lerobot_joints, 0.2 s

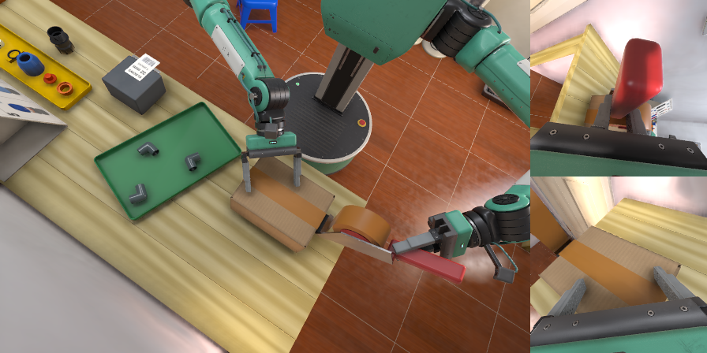R joints 95 23 -92 87 69 -43 33, 747 51 112, 58 53 -62, 67 -74 0, 110. L joints 97 64 -88 88 120 -35 36, 752 348 203, 70 -60 -39, 0 -55 84, 22. Torso joints 454. Base. Camera 1000 103 767, -36 -11 -92, -54 83 12
{"right_j1.pos": 94.6, "right_j2.pos": 22.7, "right_j3.pos": -92.4, "right_j4.pos": 87.0, "right_j5.pos": 69.0, "right_j6.pos": -43.0, "right_j7.pos": 33.1, "right_grip.pos": 100, "left_j1.pos": 96.5, "left_j2.pos": 64.2, "left_j3.pos": -88.3, "left_j4.pos": 88.0, "left_j5.pos": 119.6, "left_j6.pos": -34.5, "left_j7.pos": 36.0, "left_grip.pos": 20, "t1.pos": 454.4, "forward.pos": 0.0, "left.pos": 0.0, "turn_left.pos": 0.0}

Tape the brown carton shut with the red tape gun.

{"right_j1.pos": 94.1, "right_j2.pos": 22.2, "right_j3.pos": -93.0, "right_j4.pos": 86.3, "right_j5.pos": 69.8, "right_j6.pos": -43.4, "right_j7.pos": 32.5, "right_grip.pos": 100, "left_j1.pos": 94.3, "left_j2.pos": 64.2, "left_j3.pos": -87.4, "left_j4.pos": 88.2, "left_j5.pos": 121.2, "left_j6.pos": -32.9, "left_j7.pos": 34.6, "left_grip.pos": 0, "t1.pos": 453.7, "forward.pos": 0.0, "left.pos": 0.0, "turn_left.pos": 0.0}
